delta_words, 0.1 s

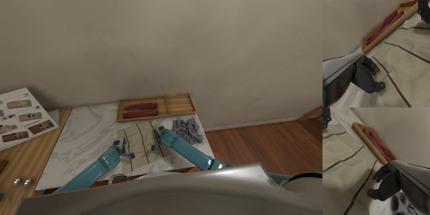R -10 678 290, -1 100 2, -33 -2 94, 34, tips 15 23 124, 21 71 125, 4 72 125. L -232 679 212, -1 100 2, 29 2 -96, 33, tips 15 -23 124, 21 -71 125, 4 -71 125. Base. Camera 1542, 0 79 61, 100 0 0

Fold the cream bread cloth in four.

R right 0 open 6t501497500i500503500m500503500 L right 0 tipaway 0 open 5t500502500i500498500m500498500 B500500500
